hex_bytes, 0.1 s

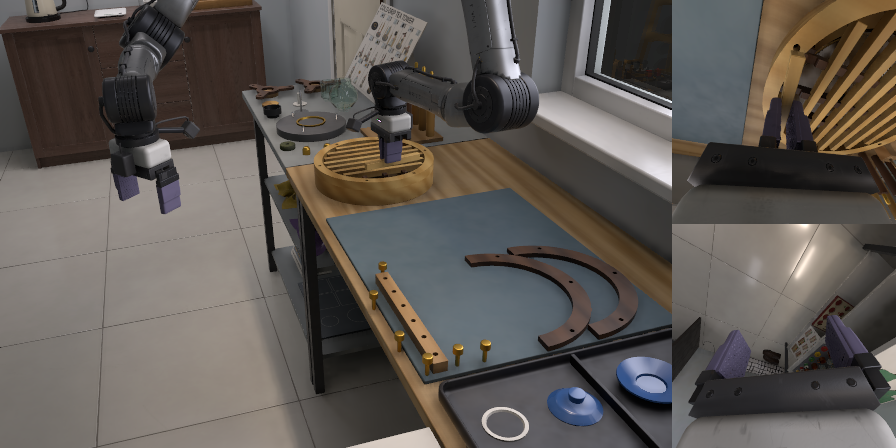R -341 471 1024, 0 100 0, 83 0 -56, 94. L 100 559 1391, 0 100 0, -40 0 92, 11. Base. Camera 669, -2 46 89, 100 4 0

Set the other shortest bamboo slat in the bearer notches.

80080080080080080000081884683B7F97F887DFFF800800800
